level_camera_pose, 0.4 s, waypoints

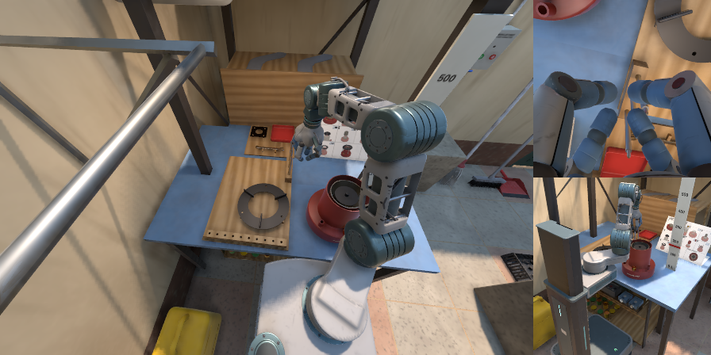R 156 552 540, 0 100 3, -79 -2 62, 21, tips 0 -20 157, 21 0 157, 0 21 157, -21 0 157. Base. Head 7 53. Camera 793, 0 79 61, 100 0 0
R539638385500600503421498562021t500500500i500500500m500500500r500500500 B500500500 E500500

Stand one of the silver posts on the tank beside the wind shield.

R529644397500600500421500562024t500498501i501500501m500501501r499500501
